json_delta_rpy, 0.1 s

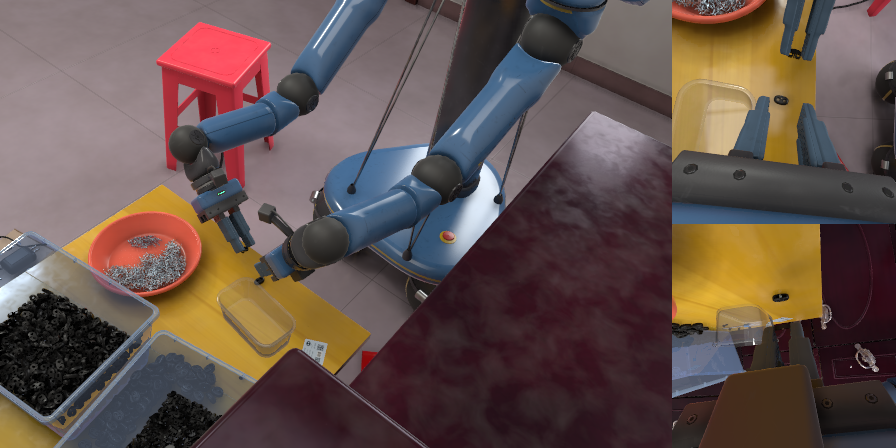R 691 -10 587, 7 80 -60, -100 7 -4, 15. L 699 77 611, -2 -59 -81, -100 3 0, 31. Camera 1203 610 1522, -54 -42 -73, -68 73 9

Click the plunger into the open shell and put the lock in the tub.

{"right": {"position": {"x": -0.2, "y": -2.9, "z": 12.9}, "rotation": {"roll": 2.7, "pitch": -2.3, "yaw": 1.7}, "grip": 0.10}, "left": {"position": {"x": -0.2, "y": -4.6, "z": -8.3}, "rotation": {"roll": -0.8, "pitch": 0.1, "yaw": 0.8}}}
